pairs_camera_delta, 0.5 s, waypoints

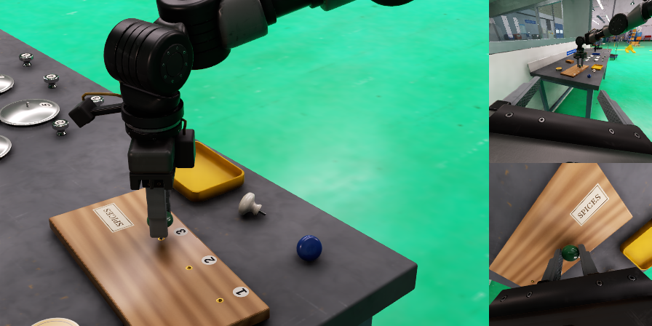R -101 66 981, 1 87 49, 1 -49 87, 31. L 451 86 621, -92 -12 37, 39 -20 90, 110. Camera 586, 0 -87 -49

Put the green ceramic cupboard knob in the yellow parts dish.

R: position x=+0 y=+2 z=+1 rotation rx=-0.4 ry=+0.7 rz=+0.7 grip=+15 | L: position x=+1 y=+0 z=+0 rotation rx=+0.0 ry=+0.0 rz=+0.1
